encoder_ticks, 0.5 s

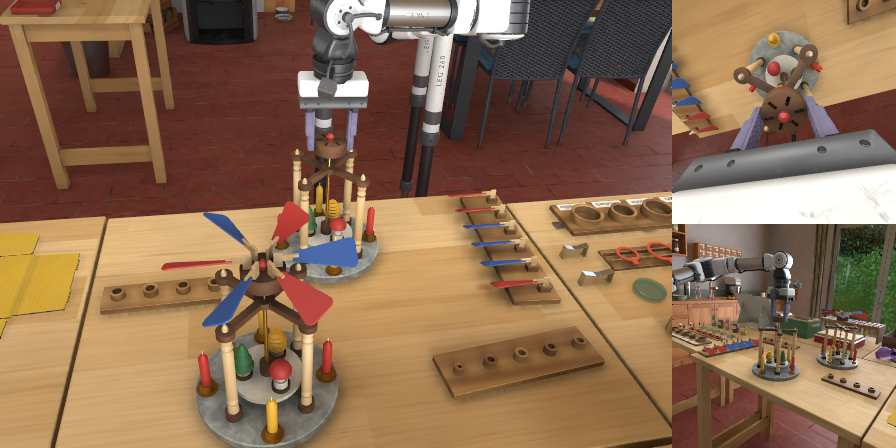R joints -35 106 82 97 73 95 -72, 730 -135 241, 0 0 -100, 13 -99 0, 57. Torso joints 655. Base. Camera 1594 -136 703, -80 2 -59, -1 100 5
1645,3258,2984,3156,2878,3129,1234,57,655,0,0,2048

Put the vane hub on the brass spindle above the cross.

1645,3256,2986,3157,2879,3127,1234,70,655,0,0,2048
